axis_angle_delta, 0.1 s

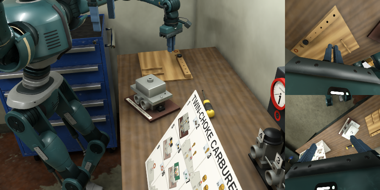R 390 -147 411, 0 0 -100, 0 100 0, 110. L 514 304 133, -1 1 -100, -51 -86 -1, 8. Base. Camera 738 -925 674, -25 80 -54, 96 26 -5

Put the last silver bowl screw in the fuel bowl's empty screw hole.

right position: 0.0 0.0 0.0
left position: -0.9 -2.9 0.6; rotation: 0.00 0.00 1.00 9.2; gripper: 0.0
base: 0.0 0.0 0.0
